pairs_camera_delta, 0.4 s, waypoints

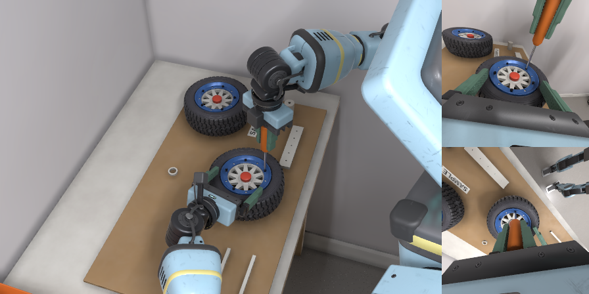R 103 -14 1224, 3 68 73, 63 55 -54, 23. L 35 82 1253, 53 -43 73, 84 38 -39, 110. Base. Camera 1078, -4 -68 -74

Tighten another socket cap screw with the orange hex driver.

R: position x=+0 y=-4 z=-4 rotation rx=-0.3 ry=-5.1 rz=-5.5 grip=-10 | L: position x=+1 y=+5 z=+4 rotation rx=-1.2 ry=-0.1 rz=+0.2 | base forward=+0 left=+0 turn_left=+0.0
